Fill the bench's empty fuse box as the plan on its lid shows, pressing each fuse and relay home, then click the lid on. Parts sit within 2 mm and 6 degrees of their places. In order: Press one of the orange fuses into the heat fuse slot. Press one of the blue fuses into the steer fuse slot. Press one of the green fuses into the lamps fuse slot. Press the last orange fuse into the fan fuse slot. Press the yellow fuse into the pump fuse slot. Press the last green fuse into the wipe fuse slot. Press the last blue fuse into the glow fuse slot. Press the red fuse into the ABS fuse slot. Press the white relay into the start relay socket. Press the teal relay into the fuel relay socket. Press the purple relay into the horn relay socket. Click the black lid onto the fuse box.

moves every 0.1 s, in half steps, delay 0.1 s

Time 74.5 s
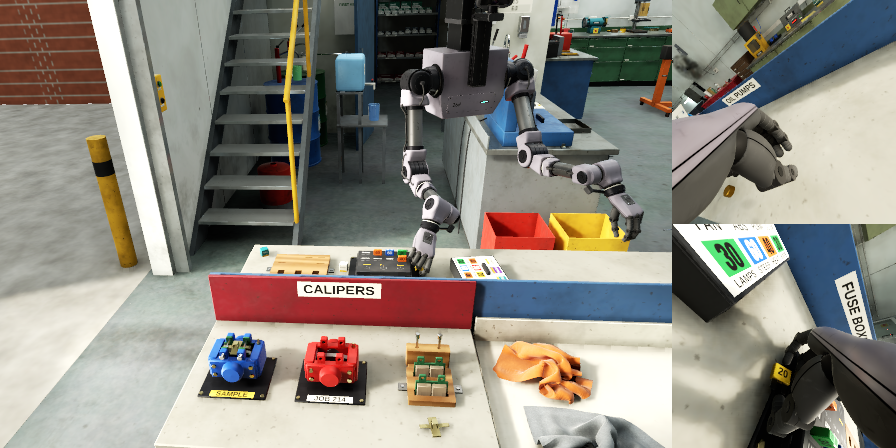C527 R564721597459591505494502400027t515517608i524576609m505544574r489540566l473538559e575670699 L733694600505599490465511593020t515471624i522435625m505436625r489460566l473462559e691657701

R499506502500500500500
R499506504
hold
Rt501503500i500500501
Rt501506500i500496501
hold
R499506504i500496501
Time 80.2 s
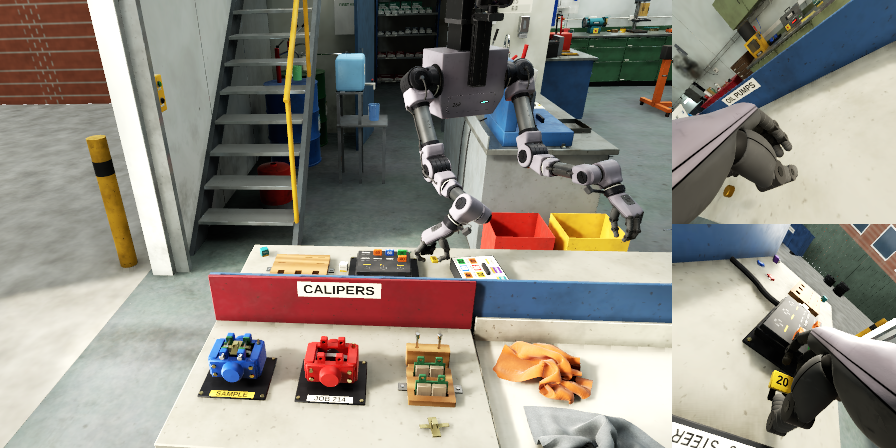C527 R576713597500600500400500507027t516518608i524576610m505544574r489540566l473538560e591659676 L733694600505599490465511593020t515471624i522435625m505436625r489460566l473462559e691657701

R495498509506456507500
R491496512506444507500
R491494514507438509500
R492494514507438509500
R493494512507438509500t500501500
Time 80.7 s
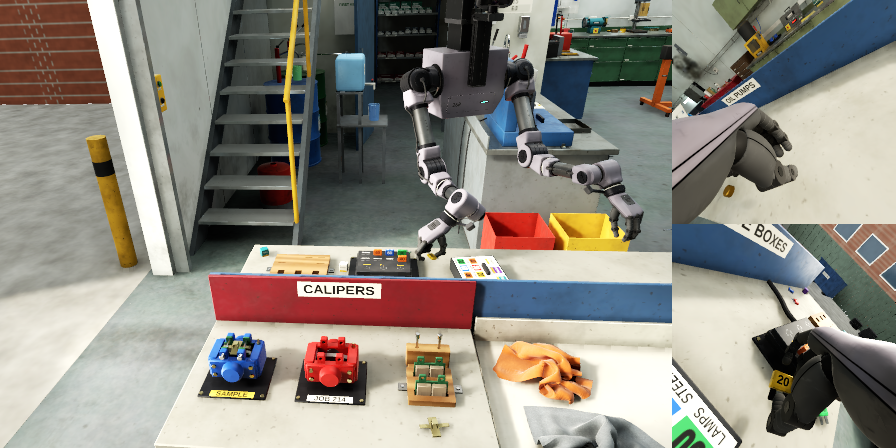C527 R574711599492600504407494464027t516518607i524576610m505544574r489540566l473538560e589665686 L733694600505599491465511593020t515471624i522435625m505436625r489460566l473462559e691657701

R492494514507438509500
R491496514507440509500
R491496514509438510500t499501500
R491496514509438510500
R491494514507438509500t500501500
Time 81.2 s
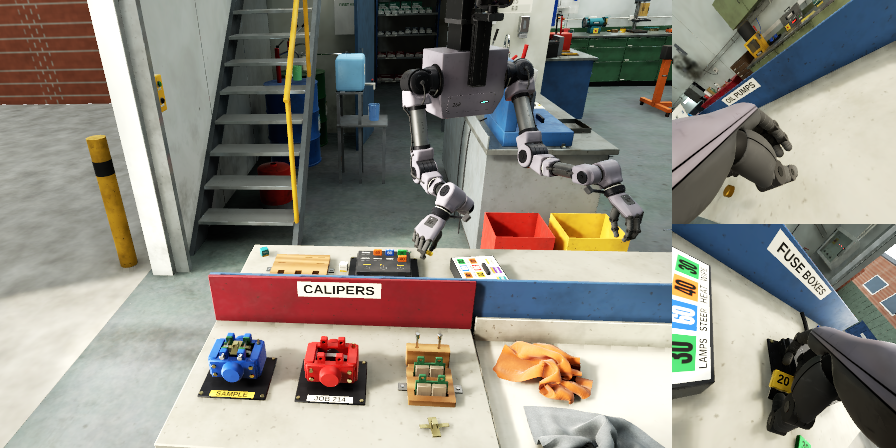C527 R572710603481598504441492420026t516519607i524576610m505544574r489540566l473538560e584670700 L733694600505599490465511593020t515471624i522435625m505436625r489460566l473462559e691657701

R492494514508442507500t500501500
R493494512506446507500
R495496509504460506500
R495498507503474503500
R499500504502486501500t501501500
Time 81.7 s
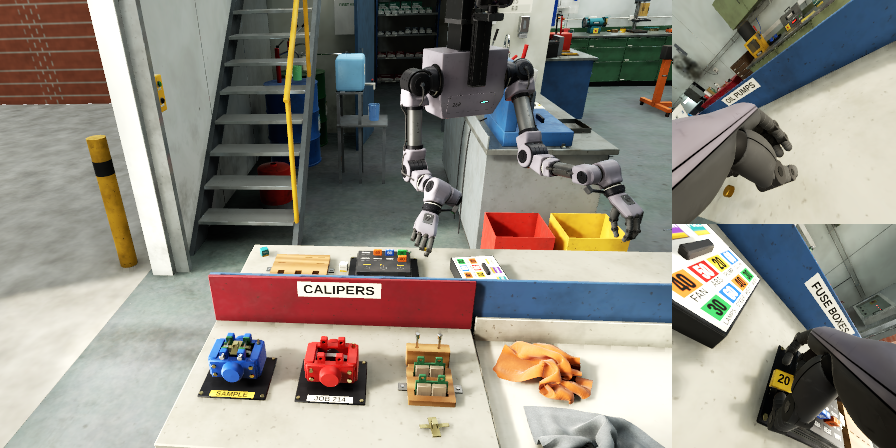C527 R570709606474597500482495402025t515520608i524576610m505544574r489540566l473538560e576672709 L733694600505599490465511593020t515471624i522435625m505436625r489460566l473462559e691657701

R500500500
R500500500500500500500
R500500500
R500498500 L497500501499500502500
R500482500t500496503i500504503 L490498503498502510500
R502462501t500492509i501507508 L480496507495504519500
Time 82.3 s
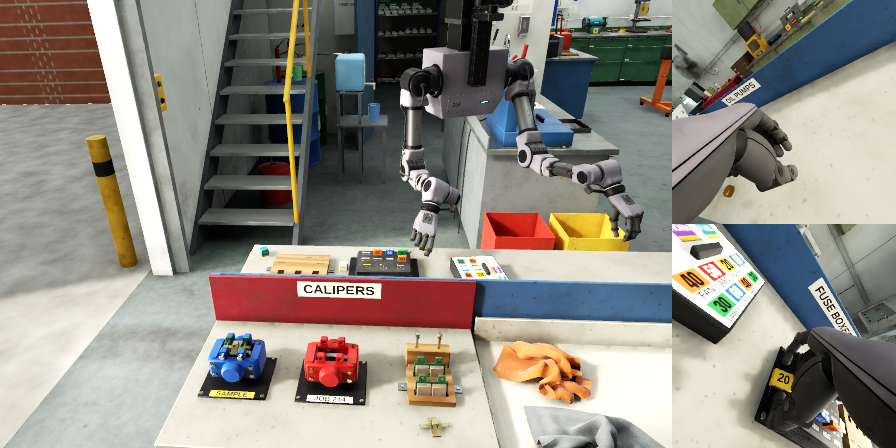C527 R569708606474597499485495401024t516521608i524576610m505544574r489540566l473538560e574672710 L733694600504599490465511593020t515471624i522435625m505436625r489460566l473462559e691657701

R509448499501500496500t500487514i501508510 L470494512492508531500
R520444497504498489500t500484515i501510512 L459494517489510541500
R549456495507494475500t500483509 L452490518487510544500
R576472492509490459500t501488503i501511504 L451492518489510547500
R595482491513488449500t501489498i501511501 L452492518488512549500
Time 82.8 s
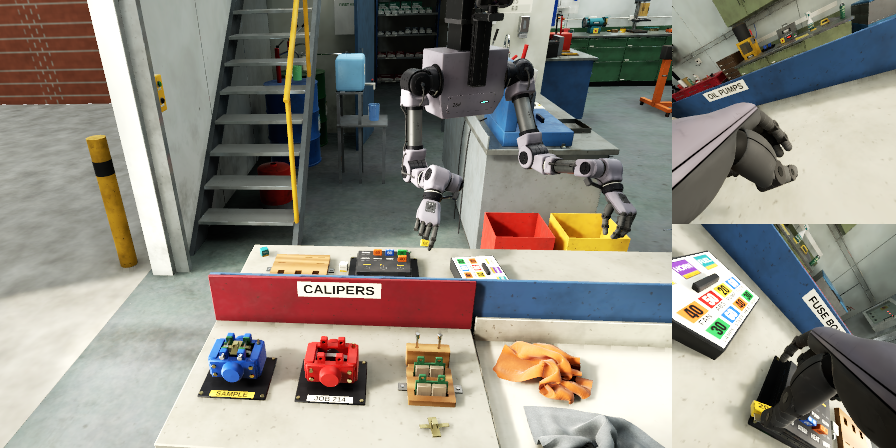C527 R574697606482598501487499401051t516501626i524590625m505544574r489540566l473538560e576672706 L724693603477596483468509594020t515471624i522435625m505436625r489460566l473462559e694660707

R598486490514488447500t500489496i501512499 L455492517488512549500
R603486488512488445500t500488495i501507498 L451494518488512549500
R602488490513488443500t499491496 L451494518488510549500
R600490491514488446500 L451496516489510547500
R602490490514488446500t499499500 L451496516489510547500
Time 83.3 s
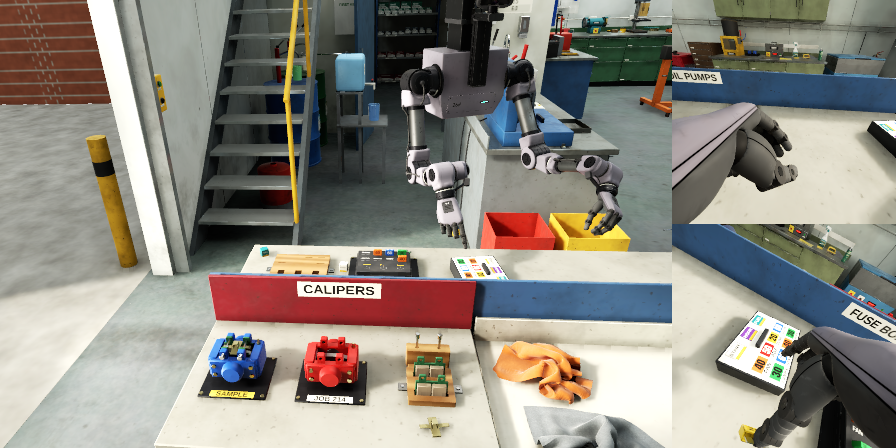C527 R602693604527595512501513401073t516484621i525601626m505544574r489540566l473538560e579670699 L710690607439576478474507596020t515471624i522435625m505436625r489460566l473462559e701663715

R603490488513488443500t500503502 L451496516486512548500
R602492490513488443500t500506503 L449496517486512548500
R600494489513488443500t500507503 L449498517489510547500
R605494489515490444500t500507502 L449498515489510547500
R605494489514490446500 L449498515488510549500
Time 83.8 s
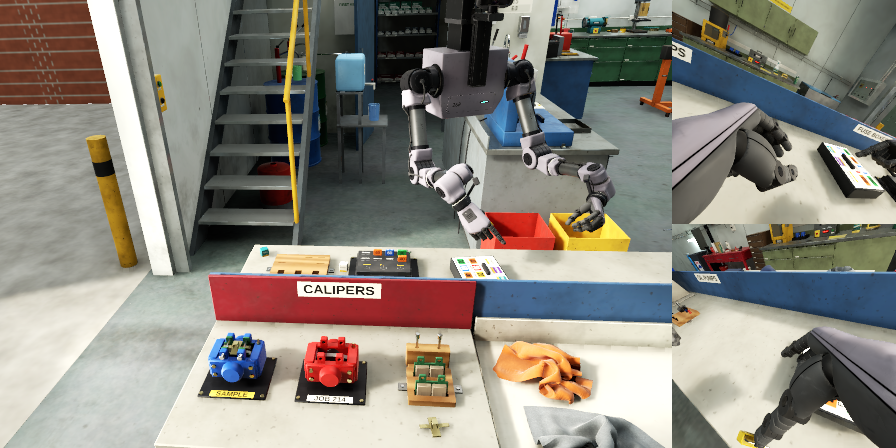C527 R630690602565570529520520404070t516488623i525601626m505544574r489540566l473538560e581668691 L695688611412542479481508598020t515471624i522435625m505436625r489460566l473462559e704665721

R607494489512490445500 L447498514488512549500
R600496489512490447500 L449498515489510545500
R592498490512490451500t499499500 L453496512489510541500
R567498491510494463500t499499499 L467498509493508529500
R545500494507498477500t499499499 L477498504495504519500
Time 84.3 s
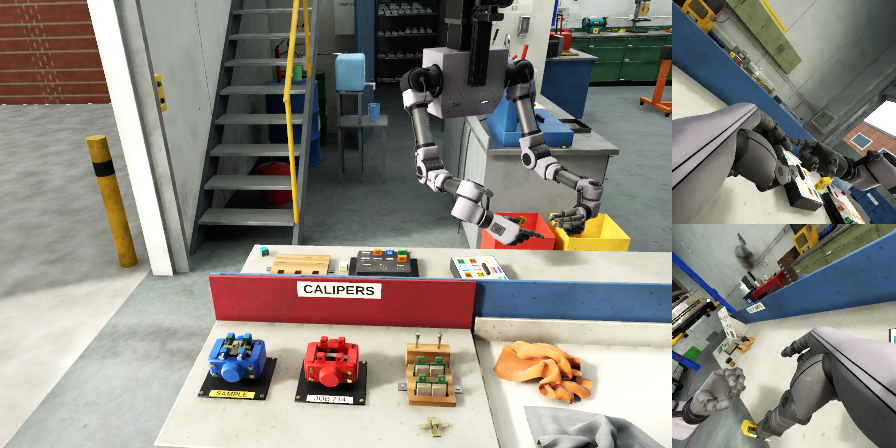C527 R657687600585530543539517410065t516492624i525601626m505544574r489540566l473538560e588663682 L682686615401502485486512598020t515471624i522435625m505436625r489460566l473462559e702665720

R522502498504500489500t500499499 L488500504496502509500
R508502501501500496500t500498499
hold
hold
R498502499t501502500
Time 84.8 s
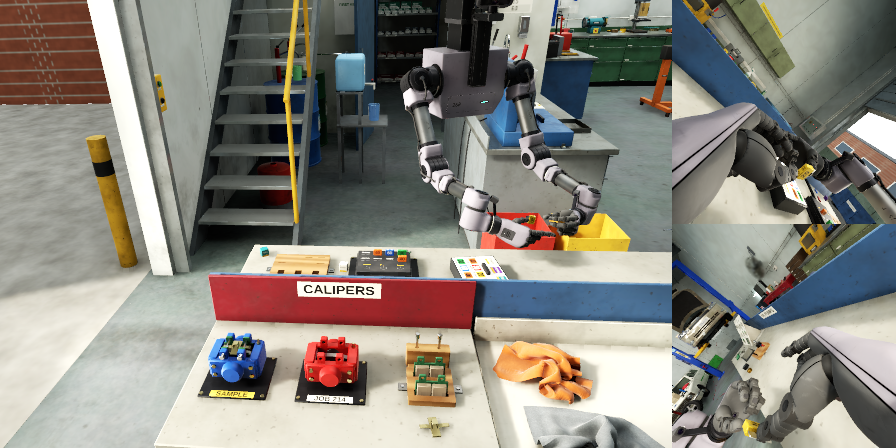C527 R663686600587519545542515411067t515490623i525601626m505544574r489540566l473538560e590661678 L679685616401493488487514598020t515471624i522435625m505436625r489460566l473462559e702664718

hold
hold
hold
Rt500501501
Rt501500500
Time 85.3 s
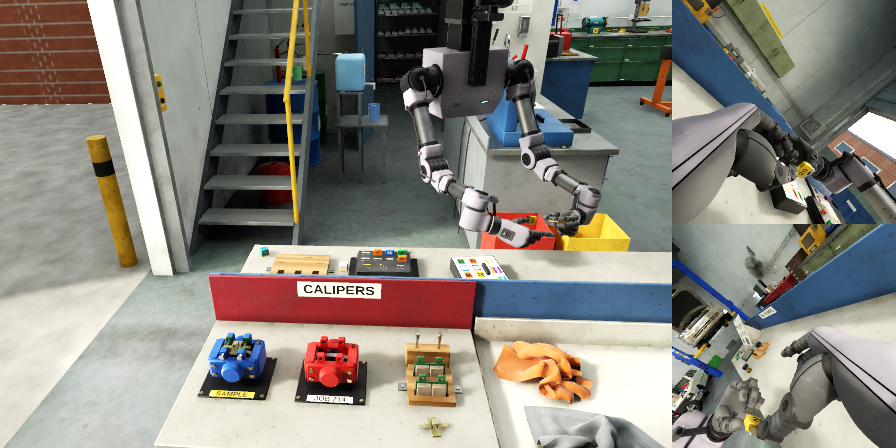C527 R663686599587519545542515411065t516492623i525601626m505544574r489540566l473538560e590661678 L679685616401493488487514598020t515471624i522435625m505436625r489460566l473462559e702664718

hold
hold
hold
Rt499500501
hold
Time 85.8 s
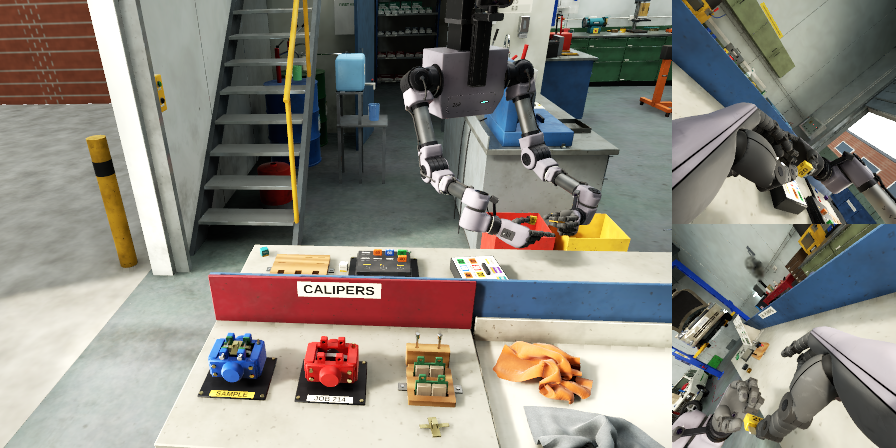C527 R663686599587519545542515411065t516492623i525601626m505544574r489540566l473538560e590661678 L679685616401493488487514598020t515471624i522435625m505436625r489460566l473462559e702664718

Rt499500500
hold
hold
hold
hold
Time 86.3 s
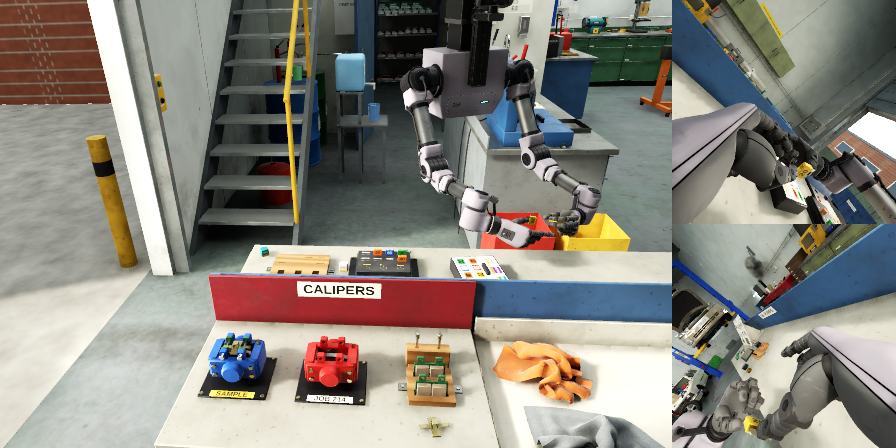C527 R663686599587519545542515411065t515492623i525601626m505544574r489540566l473538560e590661678 L679685616401493488487514598020t515471624i522435625m505436625r489460566l473462559e702664718

hold
hold
hold
hold
Rt501500500
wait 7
Rt499500500
hold
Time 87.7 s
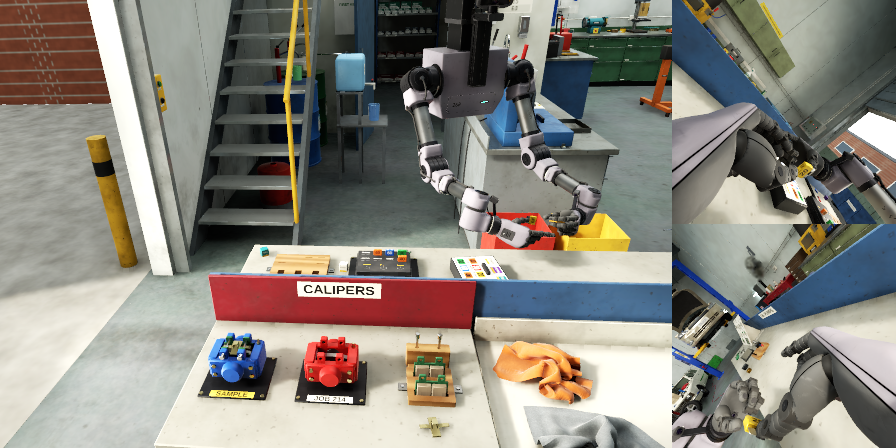C527 R663686599587519545542515411065t516492623i525601626m505544574r489540566l473538560e590661678 L679685616401493488487514598020t515471624i522435625m505436625r489460566l473462559e702664718

hold
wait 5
Rt501500500
hold
hold
hold
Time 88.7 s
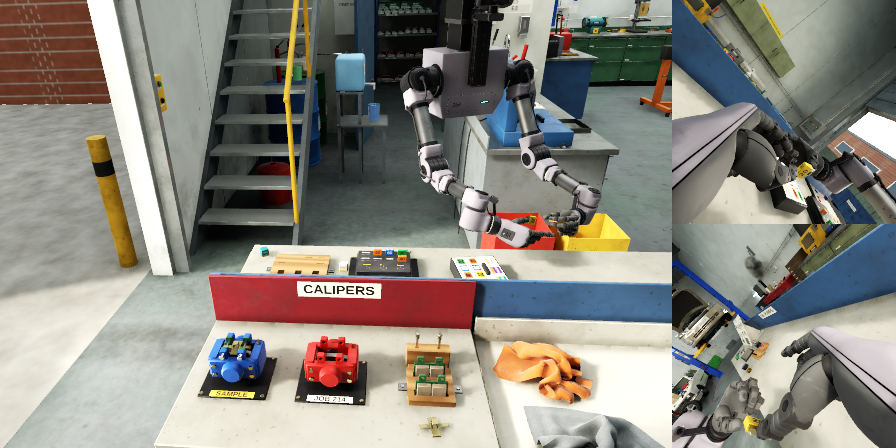C527 R663686599587519545542515411065t516492623i525601626m505544574r489540566l473538560e590661678 L679685616401493488487514598020t515471624i522435625m505436625r489460566l473462559e702664718

hold
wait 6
L484504498500500511500
Rt499500500 L466510494499502519500
L456512492496502522500
L456510492497502520500
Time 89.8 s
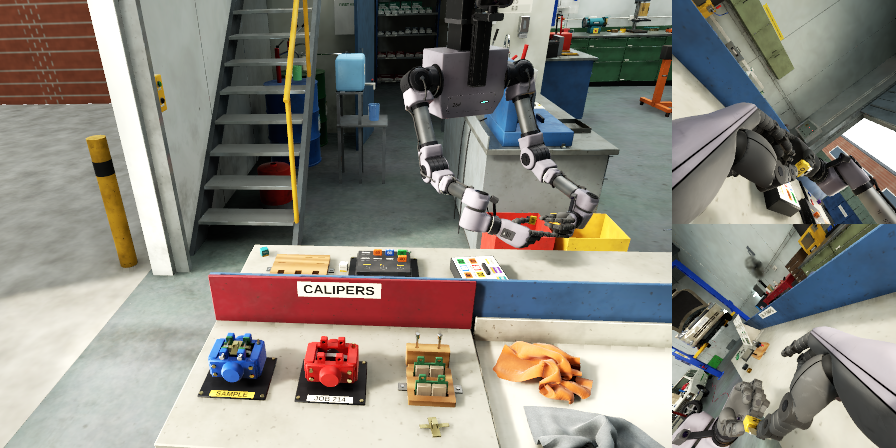C527 R663686600587519545542515411065t516492623i525601626m505544574r489540566l473538560e590661678 L675686615402485488486513598020t515471624i522435625m505436625r489460566l473462559e700664716

L459504495
L463498497500500504500
R500500500 L473494498
L482496497
Rt501500500 L492498499
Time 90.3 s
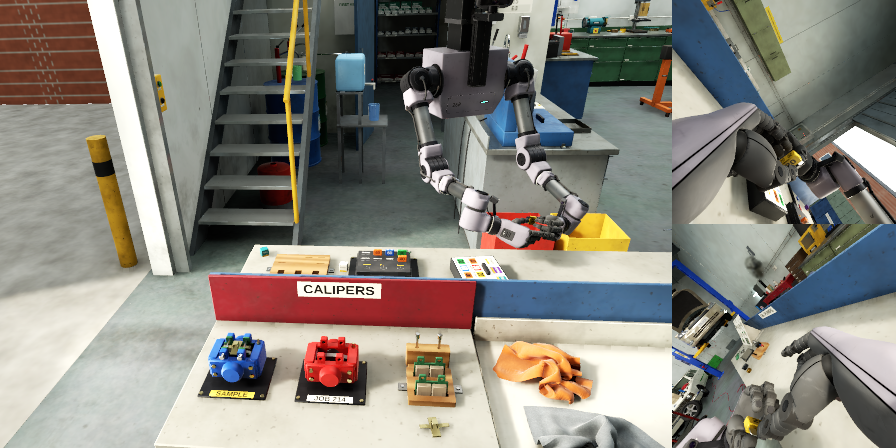C527 R663686599587519545542515411065t515492623i525601626m505544574r489540566l473538560e590661678 L665686614403477489486513598020t515471624i522435625m505436625r489460566l473462559e695663713

hold
hold
hold
hold
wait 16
L500498500501502498500t500498500i500502500m500502500
